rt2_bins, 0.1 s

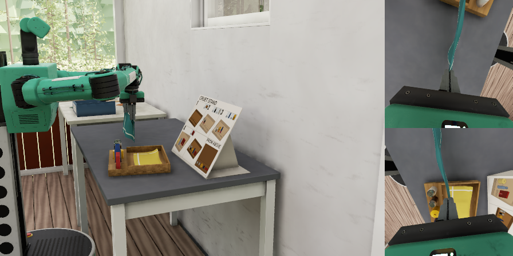R 506 -133 188, 0 0 -100, 99 11 0, 2. L 485 78 186, -1 1 -100, -99 -10 1, 2. Base. Camera 417 -2006 546, 19 96 -22, 98 -20 -1

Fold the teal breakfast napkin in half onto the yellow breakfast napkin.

0 133 112 128 127 128 126 255 135 112 129 128 128 126 255 128 128 128
